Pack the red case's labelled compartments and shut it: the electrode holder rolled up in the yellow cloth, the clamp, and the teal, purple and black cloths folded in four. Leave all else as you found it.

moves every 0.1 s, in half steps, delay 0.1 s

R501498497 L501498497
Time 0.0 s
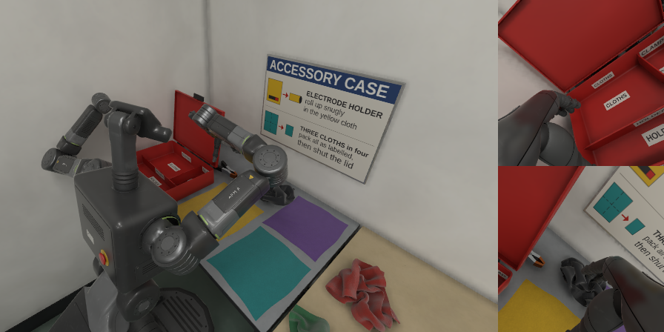C534 R479631467500600500566500575096t515488623i521606624m504606625r487607622l472604602e519595392 L370641510500600500434500425096t515512623i521394624m504394625r487393622l472396602e308646460

B500495500
B500483500
B500470500
B500467499
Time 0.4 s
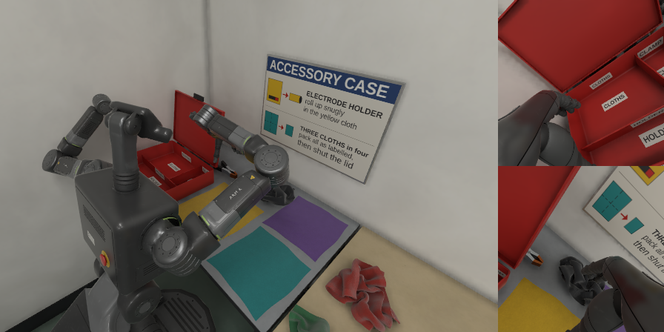C534 R483631463500600499566500575096t515488623i521606624m504606625r487607622l472604602e524595387 L374642506500600500434500425096t515512623i521394624m504394625r487393622l472396602e313646455

B500475499
hold
hold
hold
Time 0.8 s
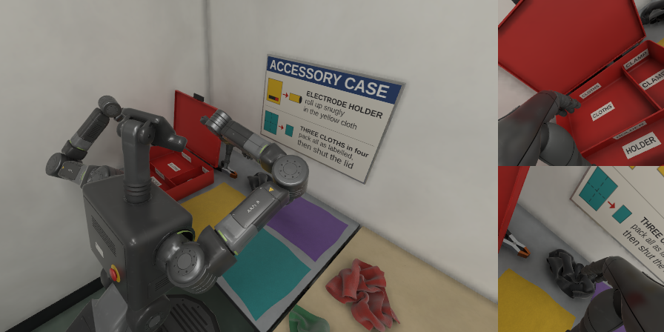C534 R490631457499600500566500575096t515488623i521606624m504606625r487607622l472604602e528595383 L381641501500600501434500425096t515512623i521394624m504394625r487393622l472396602e318646451

hold
hold
hold
hold
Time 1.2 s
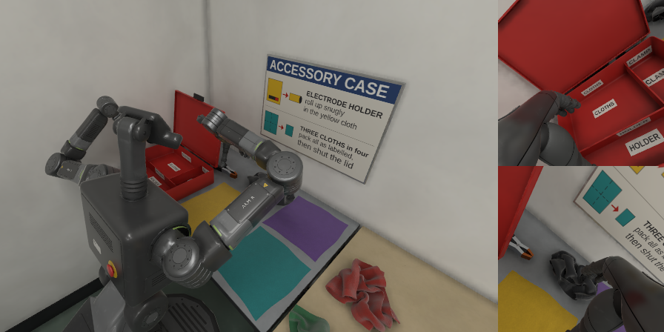C534 R489631458500600500567500575096t515488623i521606624m504606625r487607622l472604602e528595383 L380641501500600500434500425096t515512623i521394624m504394625r487393622l472396602e318646451

hold
hold
hold
hold
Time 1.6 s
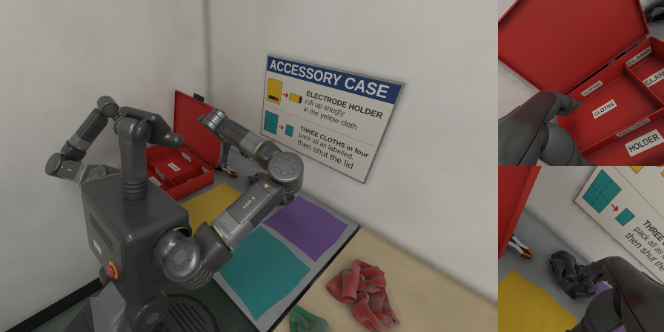C534 R489631458500600500566500575096t515488623i521606624m504606625r487607622l472604602e528595383 L380641502500600500434500425096t515512623i521394624m504394625r487393622l472396602e318646451

R501488495e497492499 L501488495e505502504
R499472494502500499500e492476495 L500474496502500499500e509496511
R497456495e488462491 L498456497e511484514
R497448495e486456492 L497446495e513474518
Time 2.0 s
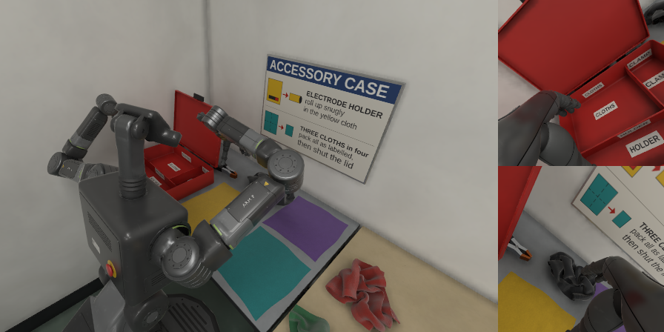C534 R489627458500600500566499575096t515488623i521606624m504606625r487607622l472604602e528592382 L380638501500600501434501425096t515512623i521394624m504394625r487393622l472396602e319645452

R498444497e485450490 L500444496e509462511
R501452497e488452491 L501452497e505460504
R503456498e488454491 L502456499e503460501
R503458501e489454493 L502454499e504460502
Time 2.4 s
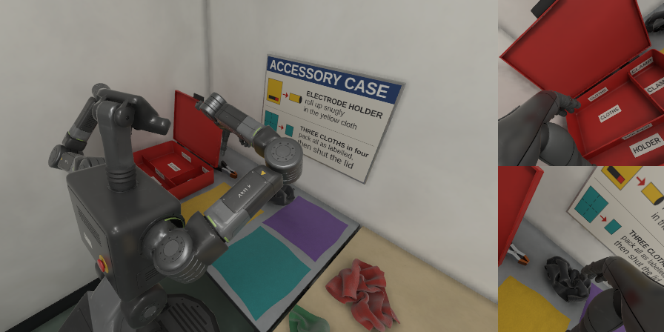C534 R488615457500600500566499575096t515488623i521606624m504606625r487607622l472604602e525580380 L380626501501600501434501425096t515512623i521394624m504394625r487393622l472396602e321636455

R503458501e489454493 L502454499e504462502
R502458499e490456495 L502456499e505464504
R503464498e492462495 L503462501e508470505
R504474500e493468497 L504472500e510478501
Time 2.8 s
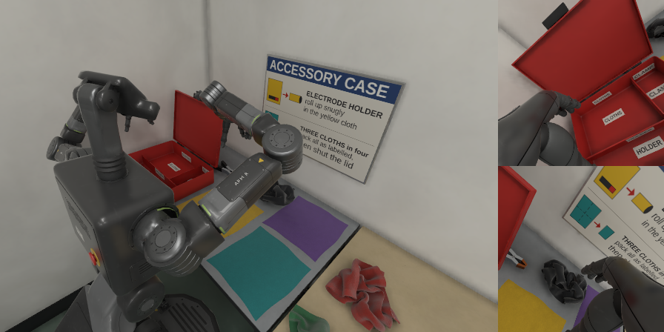C534 R489607458500600500566499575096t515488623i521606624m504606625r487607622l472604602e523571378 L380618501501600501434501425096t515512623i521394624m504394625r487393622l472396602e322628456

R504490500498500501500e497482499 L504488500498500501500e511494503
hold
R502502499
hold
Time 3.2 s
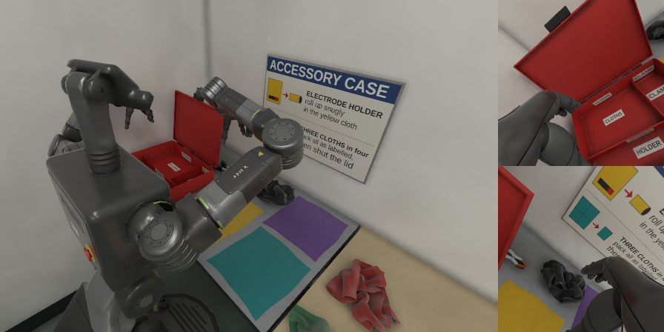C534 R489607458500600499566501575096t515488623i521606624m504606625r487607622l472604602e523569378 L380617501500600500434500425096t515512623i521394624m504394625r487393622l472396602e323627456

hold
hold
R500498500503500505500m500499500 L502492496502500499500
R501500506506498510500m500499500r500498500l500499501 L502488496503500498500t500499500r500501500l500501500
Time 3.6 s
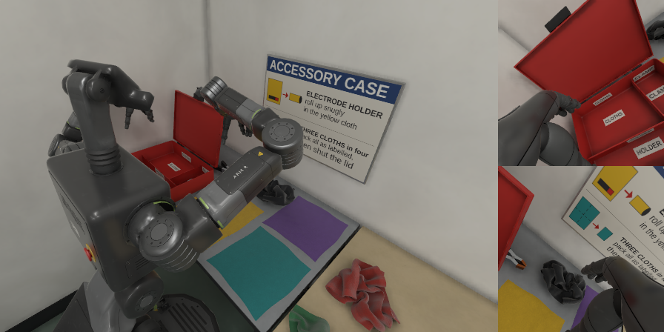C534 R489606458499600500566501575096t515488623i521606624m504606625r487607622l472604602e523569378 L380616501500600500434500425096t515512623i521394624m504394625r487393622l472396602e323627457

R500502512509498515500t500505501i500497501m500499500 L504484495503500498500t500495502i500503501m500502500
R499504514510498520500t500502501i500498501m500498500 L505482497503500498500t500499501i500502501r500502500l500501501
R499504517512498523500t500506501i500496501m500496500r500499500l500499501 L505480497505500497500m500502500
R500506519514498527500t500501500m500497500r500498500 L507480496505500497500t499500500i500501500m500502500r500502500l500501501
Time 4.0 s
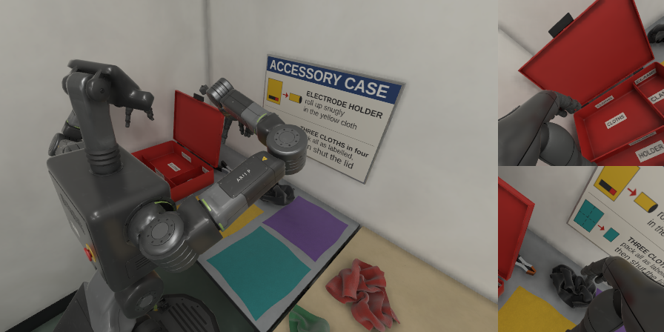C534 R488607461488599506565504576096t515491624i521604625m504604625r488605622l472603603e525572377 L381614501502600502434503425096t515509624i521396625m504395625r488395622l472397603e323626457

R500506519514498527500m500498500r500498500l500498501 L506478494504500495500t500499500
R498506520514496527500t499500500i500503499m500498500r500498500l500498501 L506478494504500495500t500498501i500501500m500502500r500502500
R498506520514496527500t500504501i500505499m500499500r500498500 L506478494505500497500i500498499l500501501
R498506520514498527500t500510502i500503499m500498500r500497500l499500500 L507478496505500497500t500498500m500502500r500502500l500502501
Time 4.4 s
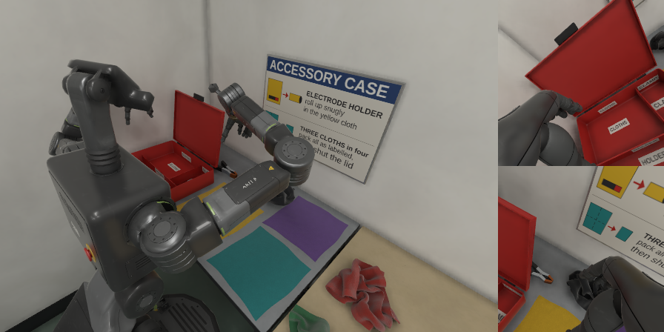C534 R487609466469594514562509578091t515493624i521598627m504601625r488602622l472599605e529580375 L382610501505600506434508425094t515508624i521402627m504397625r488397622l472398603e323625458

R500506519514498527500t500501500i500501499m500498500l500501500 L505478497504500495500t500496501i500495499m500501500
R500506519514496527500t500500499i500497499m500497500r500497500l500500501 L504478495504500495500t500491502i500498500m500502501r500502500l500501501
R497506518513496525500t500502500i500499500 L506478494505500497500t500499500i500499499m500502500
R497508518513498525500t500500499m500498500r500498500 L506478494505500497500t500496501i500499500r500502500l500502501
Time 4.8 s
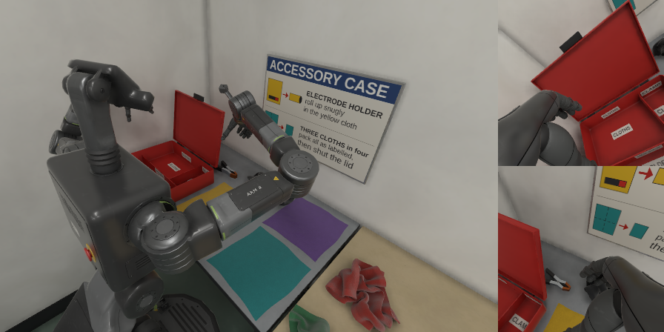C534 R486610471449583523558513581086t515498625i521598625m504598625r488598622l472598606e533590374 L383605500508599509434512426086t515502626i521402626m504400626r488399622l472400605e323623459

R498508520514498527500t500502500i500498500r500498500l500499500 L507478496504500495500t500503499i500496499r500502500
R498508520514498527500t500508501i500494501m500498500r500497500l500499500 L507478496506500494500t500501499i500498499m500502500r500502500l500501500
R498508520514498527500t500501500i500497500m500497500 L506478494r500502500
R497508518514498527500t500505500m500498500r500497500l499501500 L506480494505500497500t500499499i500503499m500503500r500502500
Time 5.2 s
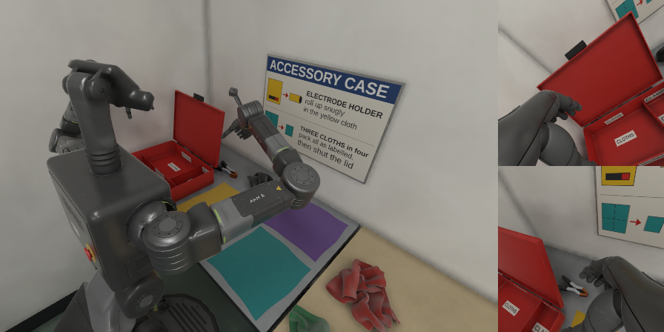C534 R484612476435570529554516583077t515503625i521594626m504596625r488596622l473593608e535599373 L385601500511599513435517426087t515504625i521401626m504402625r488402621l473405607e323621459

R498508520514496527500t500511500i500497500m500497500 L504478495505500497500t500499500i500501500m500501500
R496508521514496527500t500500499i500498499m500497500r500497500l499501500 L504478495507500496500t500492501i500503500m500503500r500502500l499498499
R496508521514498527500t500498500i500501500m500499500 L506478494504500495500t500499500i500502500m500502500
R495510519513498525500t500501500i500499500m500497500r500497500l500498501 L507478496504500495500t500496500i500501500m500501500r500502500l499499500
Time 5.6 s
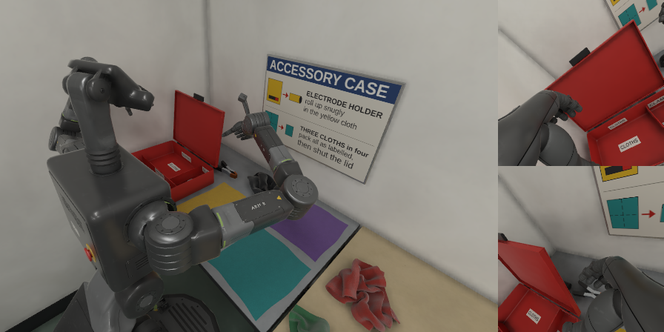C534 R483613481423555533549518585071t515507625i521592626m504593625r488593622l472594607e535606373 L385597500514598516435521427081t515499625i521404626m504404625r488403621l473406607e323620459

R495510519511498526500t500498500i500498500 L507478496504500495500t500490500i500504500m500503500
R495508519512496528500t500499500i500499500r500498500l500498501 L506478494505500497500t500500499i500503500m500502500r500502500
R495508522514496527500i500497499m500498500 L506478494505500497500t500498500m500502500
R496510521514498527500t500505500i500499500r500497500l500498501 L506478494505500497500t500505500m500502500r500503500l500501500
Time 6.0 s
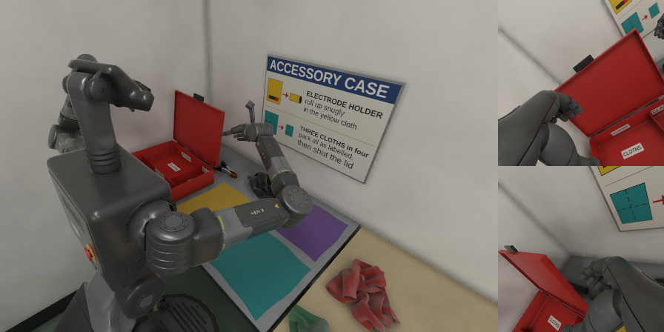C534 R482614485414537535543519588072t515505625i521592626m504591625r488590622l472592608e533616374 L387593499516597519436525428073t515495624i521407626m504407625r488405621l472405607e323618460

R496510521514498527500t500500499m500498500 L504478495506500494500i500501500
R496510521514498527500t500502500i500496500m500496500r500497500l501497501 L504478495506500494500t500501500m500502500r500502500l500502501
R494508520514498527500t500506500i500494500m500497500 L506480494504500495500t500497500i500499500m500501500
R494508520514498527500t500502500i500499500r500498500 L506480494505500497500t500490500i500502500m500502500r500502500
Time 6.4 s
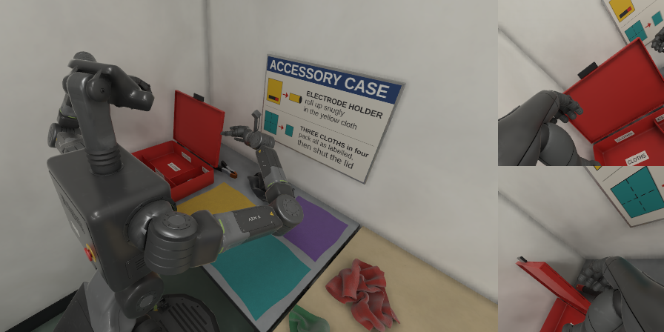C534 R480616491408514536538518591064t515508625i521586625m504587625r488587622l473589609e527629377 L388589499520595523437530429074t515497625i521408626m504409625r488408621l472407608e323616460

R495508519513498525500i501500500l500499500 L506480494505500497500t500501500i500499500m500501500
R497508518511498522500t500505500i500496500m500497500r500498500l500498500 L506480494505500497500t500495500i500504500m500503500l501501500
R497506514509498518500t501500500i500499500m500498500l500501500 L504484495t500503500i500502500m500501500
R496504509507498515500t500503500i500499500l500500499 L502488496501500497500
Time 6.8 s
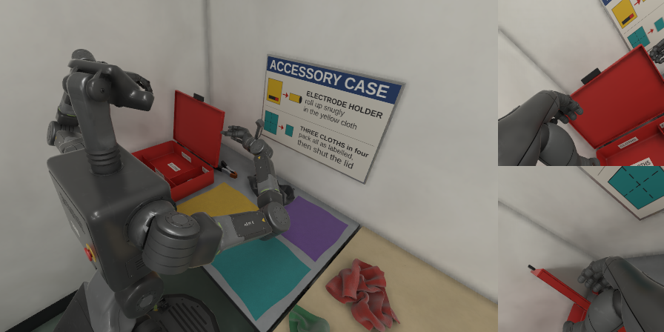C534 R479617495406498535534517593058t515511624i521584626m504585625r488585622l473587610e521637379 L389586499522594526437534430068t515493625i521410626m504411625r488410621l473408608e323614461

Rt500497500 L502492496501500497500
R500498500l500499500
L501498497
Rt500499500
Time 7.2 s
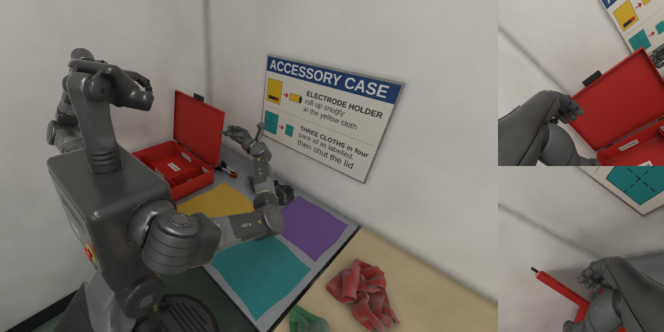C534 R479618496406493534532516593060t515510625i521585626m504585625r488585622l473587609e517640381 L389585498523594526438535430069t515495625i521411626m504411625r488410621l473408608e323614461

hold
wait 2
R501496495 L501496495
hold
hold
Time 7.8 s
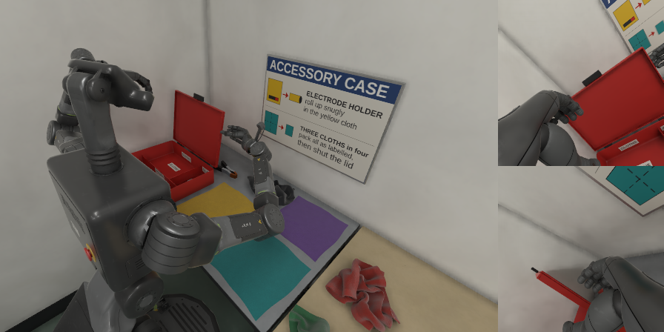C534 R479617496406493534532516593060t515509625i521585626m504585625r488585622l473587609e518640381 L389585498523594526438535430069t515495625i521411626m504411625r488410621l473408608e323614461

hold
hold
R497498502t500502500i500499500r500499500l500499500
R493498504t500509500i500496500m500498500r500496500l500496500
R487498510t500504500m500495500
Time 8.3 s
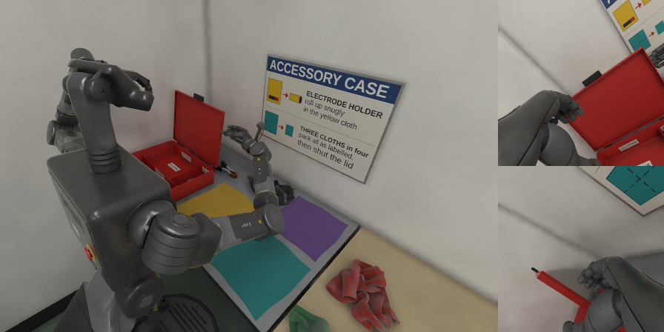C534 R478617496406493534532516593057t515512625i521583626m504584625r488584622l473585609e517640381 L389585498523594526438535430069t515495625i521411626m504411625r488410621l473408608e323614461

R483498515t500509499i500495500m500496500r500495500l500495500
R481498519t500501500i500498500m500498500r500498500l500499500
R481498519502500499500t500503500i500495500m500495500r500495500l500496500
R481498519i500495500r500495500l500496500
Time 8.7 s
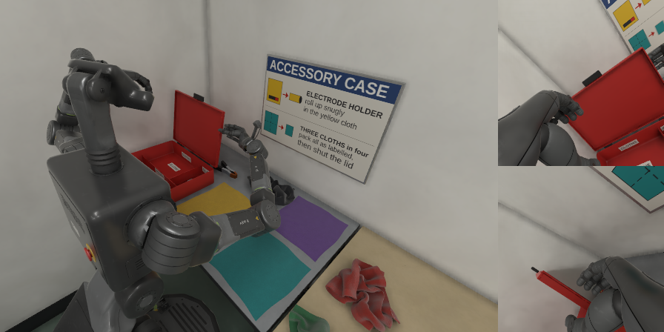C534 R474618500406493534532516593047t515517624i521579626m504580625r488579622l473581609e514639385 L389585498523594526438535430069t515495625i521411626m504411625r488410621l473408608e323614461

R480498517t500504500i500495500m500495500
R482498516t500504500i500495500m500495500r500495500l500496500 L502496496
R482498516m500499500r500496500l500495500
R485498514t501516497i500491498m500495499
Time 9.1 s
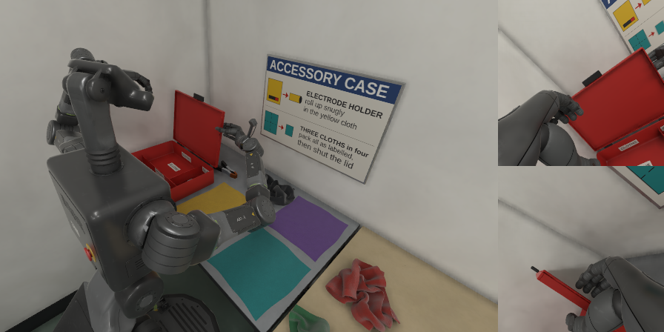C534 R470618504406493534532516593037t515521624i521572626m504574625r488572622l473575609e510638389 L389585498523594526438535430069t515495625i521411626m504411625r488410621l473408608e323613461

R489498509t500501500i500499500m500499500e493488511
Rt501510498i500493499m500496499e499490505
Rt499494501i500502501m500499500 L501498497
hold
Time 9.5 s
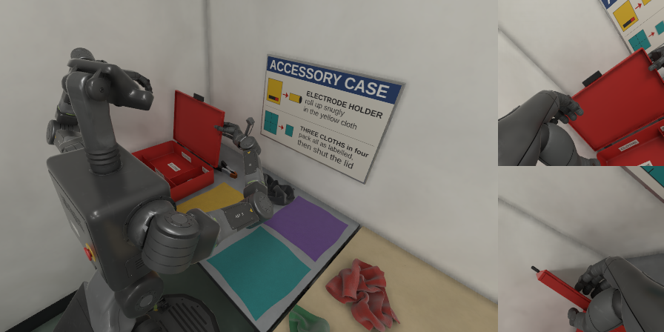C534 R469618506406493534532515593025t516529623i521567625m504571625r488571622l473573609e510636390 L389585498523594526438535430069t515495625i521411626m504411625r488410621l473408608e323613461

R501498497i500504500
Ri500502500
R498498497502500499500
R496496493503500498500
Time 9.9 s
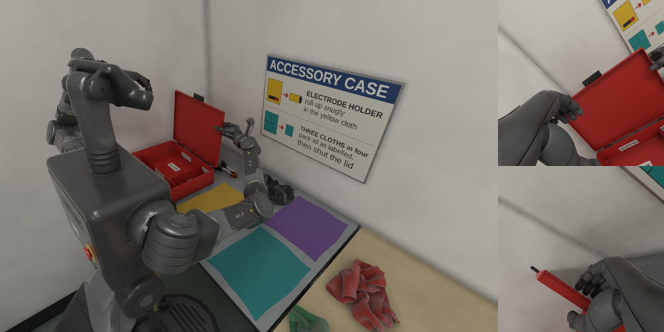C534 R469618506406493534532515593032t515524624i521571625m504571625r488571622l473573609e509636390 L389585498523594526438535430069t515495625i521411626m504411625r488410621l473408608e323613461

R490494487507500496500
R486494480509500492500
R477492474513498487500i500499500
R471492468516498484500
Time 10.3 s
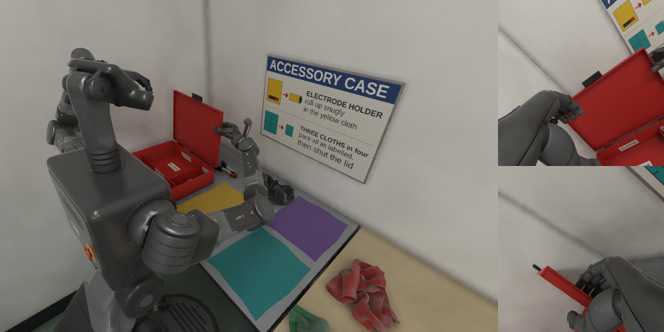C534 R466617503406495533533509594033t515523624i521571625m504571625r488571622l473573609e510638389 L389585498523594526438535430069t515495625i521411626m504411625r488410621l473408608e323613461

R467494464517500482500m499499501
R466496460519500481500
R464498459521500480500i500498500m500499500
R465498461521500480500
